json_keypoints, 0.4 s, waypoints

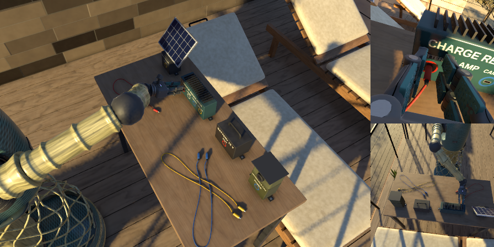R 957 88 70, 93 -4 -36, -5 -100 0, 25. Base. Camera 411 -889 1277, 31 50 -81, 86 -51 1
{"arm": {"points": [845.3, 93.2, 113.6, 958.2, 110.7, 70.5, 956.1, 65.5, 70.3]}, "base": [0.0, 0.0, 0.000]}

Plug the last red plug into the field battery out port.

{"arm": {"points": [815.3, 110.9, 168.6, 922.8, 127.3, 106.3, 909.4, 56.3, 106.3]}, "base": [0.2, 0.0, 0.000]}
